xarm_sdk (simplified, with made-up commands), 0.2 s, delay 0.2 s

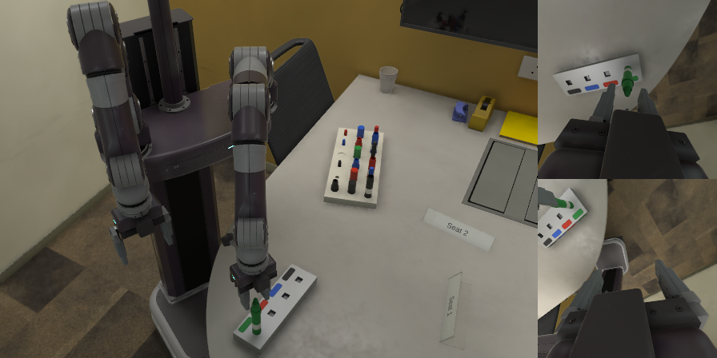R 342 -264 318, 0 0 -100, 0 -100 0, 94. L 492 -80 168, 0 0 -100, -3 -100 0, 42. Base. Camera 1148 -443 1184, -64 40 -65, 54 84 -1
right.set_servo_cartesian([342.2, -264.2, 317.8, -180.0, 0.1, 0.0])
right.set_gripper_position(850)
left.set_servo_cartesian([492.3, -80.5, 167.5, -179.8, -0.2, -1.6])
left.set_gripper_position(382)
base.move(0.0, 0.0, 0.0)

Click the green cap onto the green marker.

right.set_servo_cartesian([342.0, -264.0, 317.7, -180.1, 0.1, 0.0])
left.set_servo_cartesian([489.8, -40.9, 200.3, -179.7, -0.2, 4.3])
base.move(0.0, 0.1, 0.0)
